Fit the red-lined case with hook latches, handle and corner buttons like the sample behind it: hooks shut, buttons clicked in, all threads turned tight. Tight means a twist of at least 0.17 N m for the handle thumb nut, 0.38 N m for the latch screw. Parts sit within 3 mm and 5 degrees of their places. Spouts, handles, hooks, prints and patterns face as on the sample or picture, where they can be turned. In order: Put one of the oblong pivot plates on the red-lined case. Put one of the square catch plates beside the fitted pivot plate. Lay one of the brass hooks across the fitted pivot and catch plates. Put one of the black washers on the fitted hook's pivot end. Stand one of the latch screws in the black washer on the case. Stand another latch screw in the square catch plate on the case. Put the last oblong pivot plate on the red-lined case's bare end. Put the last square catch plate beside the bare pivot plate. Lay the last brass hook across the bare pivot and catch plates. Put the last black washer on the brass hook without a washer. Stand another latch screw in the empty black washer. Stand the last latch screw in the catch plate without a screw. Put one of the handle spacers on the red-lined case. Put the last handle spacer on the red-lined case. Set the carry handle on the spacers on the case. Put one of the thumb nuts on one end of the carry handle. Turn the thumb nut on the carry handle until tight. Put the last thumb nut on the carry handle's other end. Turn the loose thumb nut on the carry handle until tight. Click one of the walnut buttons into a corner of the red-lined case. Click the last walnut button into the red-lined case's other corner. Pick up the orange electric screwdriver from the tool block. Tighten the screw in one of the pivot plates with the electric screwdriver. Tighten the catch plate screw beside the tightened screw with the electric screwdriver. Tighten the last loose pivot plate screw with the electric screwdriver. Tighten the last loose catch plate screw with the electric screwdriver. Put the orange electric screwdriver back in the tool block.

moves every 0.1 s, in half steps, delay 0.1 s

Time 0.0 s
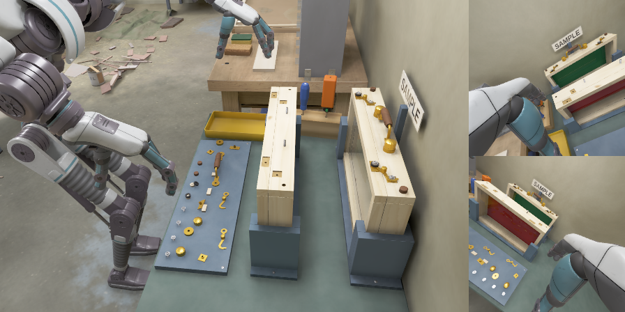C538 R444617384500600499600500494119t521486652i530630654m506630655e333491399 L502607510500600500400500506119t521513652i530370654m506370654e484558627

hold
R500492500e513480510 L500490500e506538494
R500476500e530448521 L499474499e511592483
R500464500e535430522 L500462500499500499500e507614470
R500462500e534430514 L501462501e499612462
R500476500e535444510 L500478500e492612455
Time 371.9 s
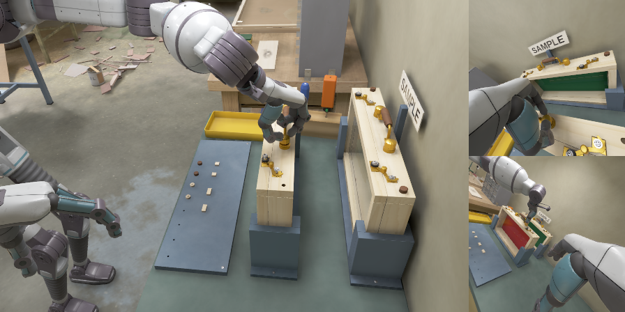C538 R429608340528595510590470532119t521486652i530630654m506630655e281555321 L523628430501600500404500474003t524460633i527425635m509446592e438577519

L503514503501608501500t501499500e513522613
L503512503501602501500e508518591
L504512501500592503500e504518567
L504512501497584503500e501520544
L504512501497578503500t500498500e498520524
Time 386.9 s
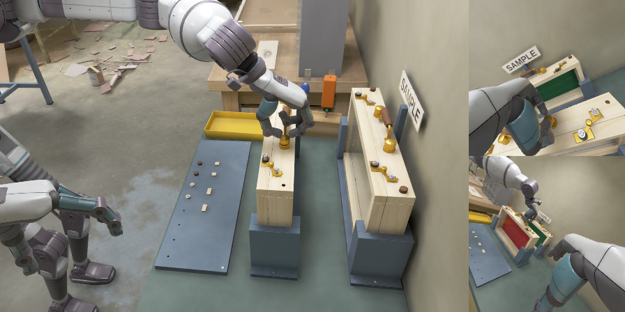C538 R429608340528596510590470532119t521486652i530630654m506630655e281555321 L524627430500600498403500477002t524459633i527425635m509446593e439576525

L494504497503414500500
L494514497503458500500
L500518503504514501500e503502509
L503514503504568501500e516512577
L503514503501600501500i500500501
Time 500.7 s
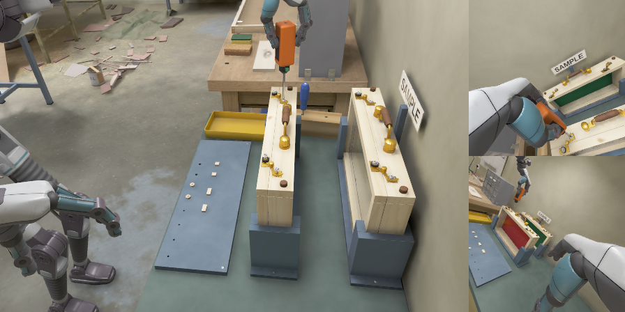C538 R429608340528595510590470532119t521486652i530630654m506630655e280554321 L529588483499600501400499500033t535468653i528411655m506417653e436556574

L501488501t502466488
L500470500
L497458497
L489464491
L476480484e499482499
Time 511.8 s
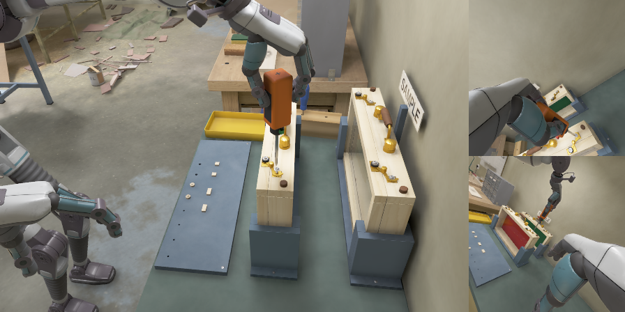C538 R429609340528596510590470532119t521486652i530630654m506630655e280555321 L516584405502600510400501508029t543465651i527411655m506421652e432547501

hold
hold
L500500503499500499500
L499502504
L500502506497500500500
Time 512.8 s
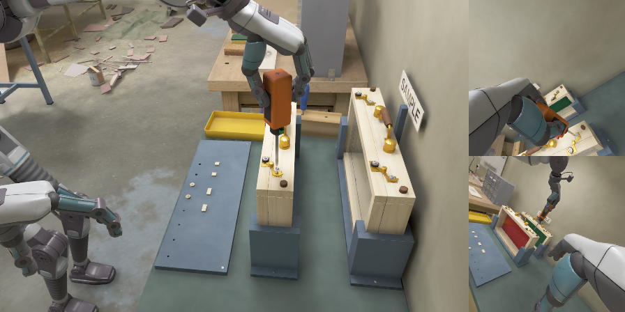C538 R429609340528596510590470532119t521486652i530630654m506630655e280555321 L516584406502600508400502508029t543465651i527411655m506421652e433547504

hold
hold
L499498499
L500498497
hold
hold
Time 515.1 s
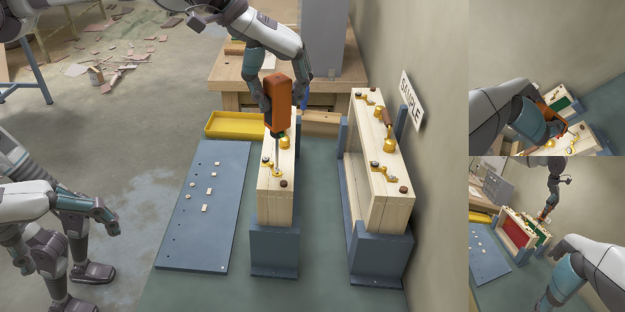C538 R429608340528595510590470532119t521486652i530630654m506630655e280555321 L516587406504600506400503507028t542464651i526409655m505420652e434549505

hold
hold
hold
L503524500
L503526500
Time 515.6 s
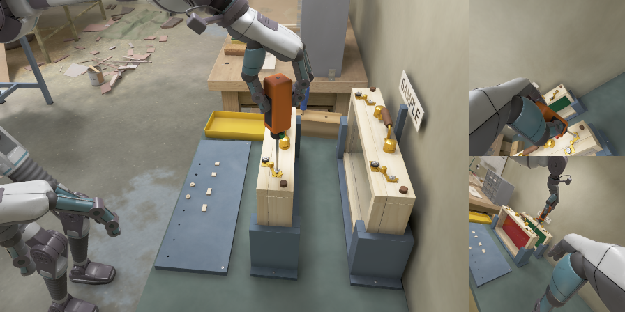C538 R429608340528595510590470532119t521486652i530630654m506630655e280555321 L516587406503600506400503507029t542464651i526409655m505420652e434550505

hold
hold
hold
L503526500
hold
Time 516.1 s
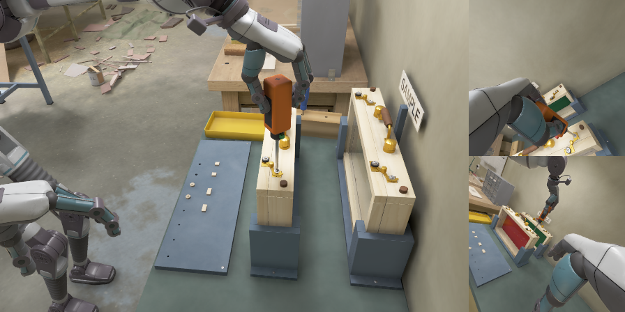C538 R429608340528595510590470532119t521486652i530630654m506630655e280555321 L516587406503600507400503507029t542464651i526409655m505420652e434550505

hold
L503526500
hold
L503526500
hold
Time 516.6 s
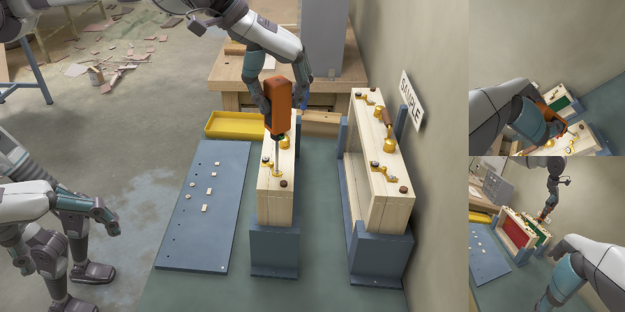C538 R429608340528595510590470532119t521486652i530630654m506630655e280555321 L516588406503600506400503507029t542464651i526409655m505420652e434550505

L503526500
hold
L503526500
hold
L503526500
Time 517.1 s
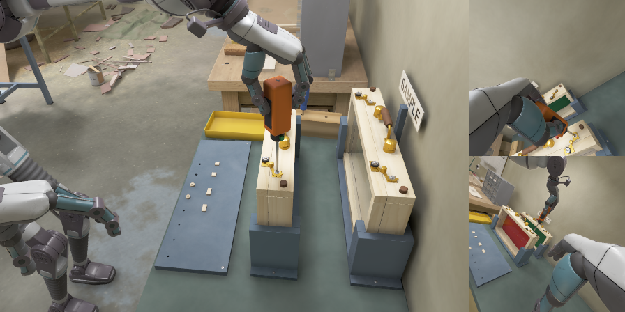C538 R429608340528595510590470532119t521486652i530630654m506630655e280555321 L516588406503600506400503507027t544463651i525409655m505421651e434550505

hold
hold
L504528499
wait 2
L501520499504490501500
L501512499504474501500
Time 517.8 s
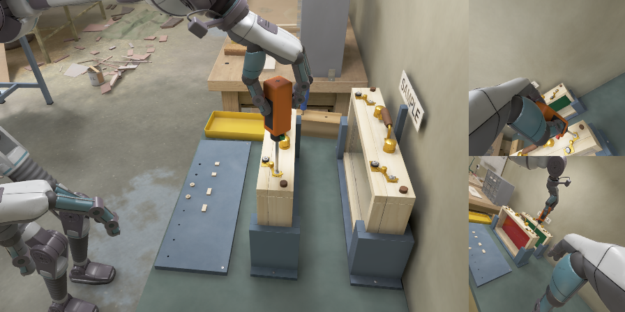C538 R429608340528596510590470532119t521486652i530630654m506630655e280555321 L516588406503600507400503498028t543464651i526409655m505421652e433550503

L500510497503468500500
L500508497501468501500
L500508500503480500500t488470490i503528493m501507498
L500508503503494500500
Lt493469489m501509497
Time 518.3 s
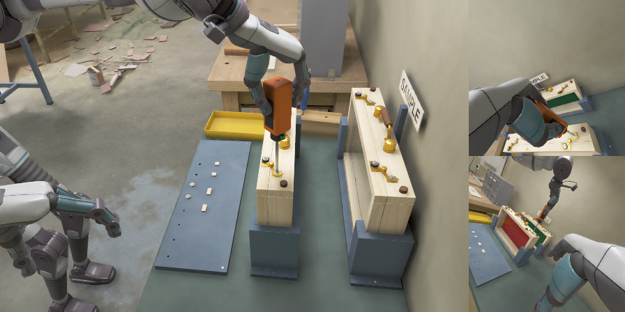C538 R429608340528595510590470532119t521486652i530630654m506630655e280555321 L516588406501600508402502479031t537465652i528409655m505417653e429549494

L501508501
hold
L499506499503494500500t494469489
L499506499503488500500
L499504499500486500500t496469489
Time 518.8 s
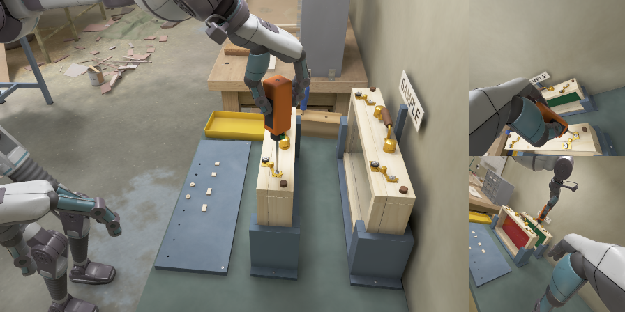C538 R429608340528595510590470532119t521486652i530630654m506630655e280555321 L516588406500600508404502473032t537466652i529410655m505417653e428549491

L500504500500486500500
Lt497468489
hold
Lt499468488i500527492
hold
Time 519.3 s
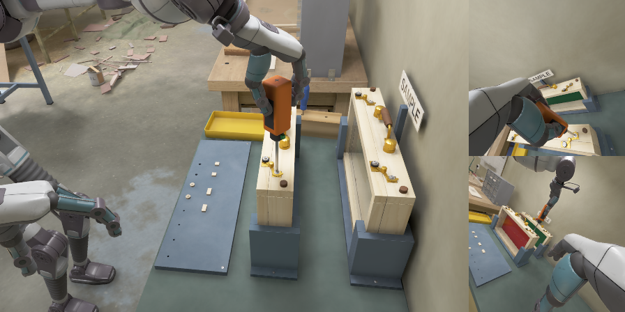C538 R429608340528595510590470532119t521486652i530630654m506630655e280555321 L516588406500600508405502468031t538466652i528410655m506418653e427549489

L501502501
L501496501
L501486501t499468489
L500472500
L500460500
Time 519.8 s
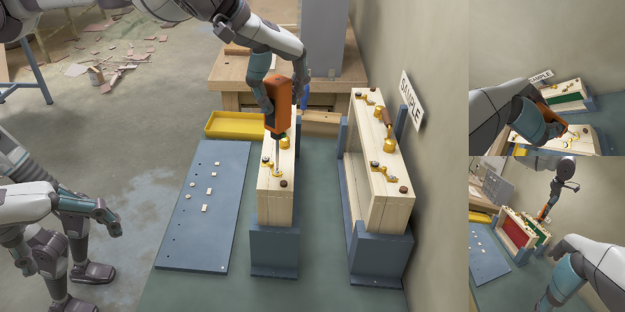C538 R429609340528596510590470532119t521486652i530630654m506630655e280555321 L516585406499600508405502468031t540466652i528410655m506419652e426548488

L499452501501504499500t499468488e492468494
L500446508501510499500
L508442537501516499500
L515452567501520501500
L522470591500520503500
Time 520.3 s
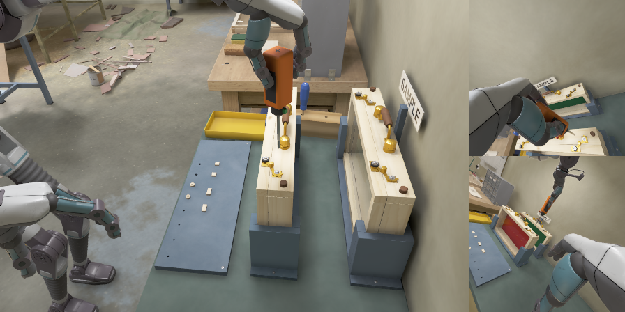C538 R429609339528595511590470532119t521486652i530630654m506630655e280554321 L517572413501600510402503479030t542465651i528410655m506420652e429541498

L523486598499518501500e540496626
L522496599500516500500e533502625
L520496598501516501500e524508616
L520496595500516503500t498469489i501526493m500506498e517508609
L520500595501516501500e512506603
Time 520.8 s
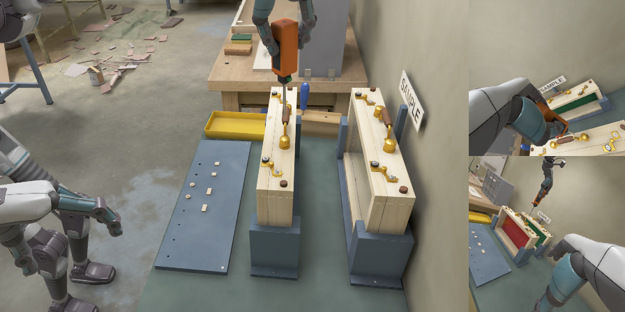C538 R429608340528595510590470532119t521486652i530630654m506630655e280555321 L524570441503599510400503496029t543465651i527410655m506421652e437541529

L522500596500516500500e509512600
L523500598500516500500e505510596
L522500596500516503500e498510595
L520496595501516501500e494510590
L520498595501516501500e491514588
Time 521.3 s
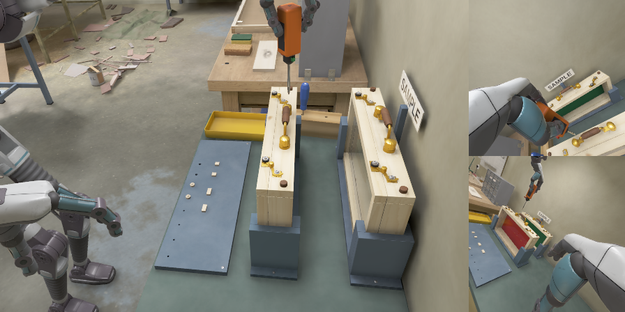C538 R429608340528595510590470532119t521486652i530630654m506630655e280554321 L529571467505599510401504512029t544465651i527410655m505421652e438544555

L520498595500516500500e491512582
L520496595500516500500e487512580
L522498596500516500500e485516576
L522498596501516501500e482514571
L519500596501516501500e484510563
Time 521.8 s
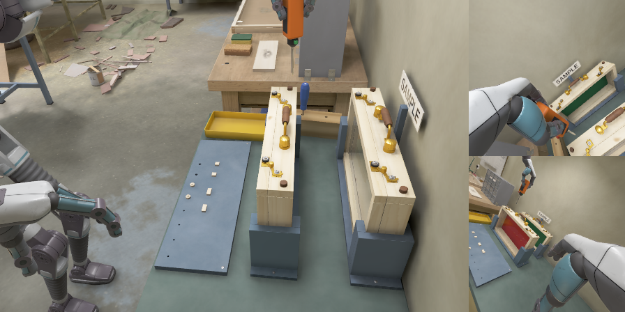C538 R429608340528595510590470532119t521486652i530630654m506630655e280555321 L535570493507599511404503527029t544465651i527410655m505421652e434548576

L520496595500516500500e480514565
L520500595499516501500e483514556
L523500595500516500500e483512551
L525502594500514500500e483510545
L530522585501512501500e486518534
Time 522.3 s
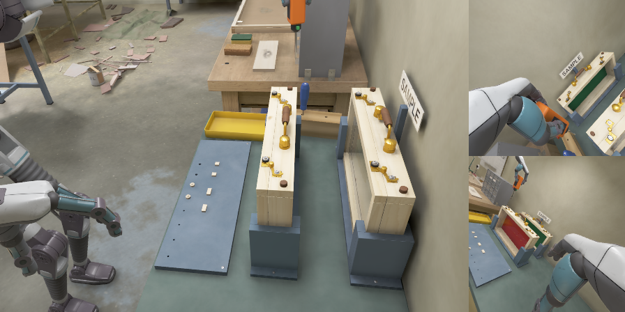C538 R429608340528595510590470532119t521486652i530630654m506630655e280554321 L541572519508599510409503540029t544465651i527410655m505421652e429551592

L540534575500512500500e491522523
L549552553500508500500
L553568537500504500500
L555574519
L555578513
